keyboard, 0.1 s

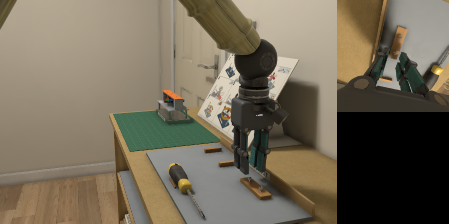R 182 300 692, 0 100 1, -96 0 -27, 28. Base. Camera 360, 0 25 97, 100 1 0

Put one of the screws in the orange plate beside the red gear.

> f3
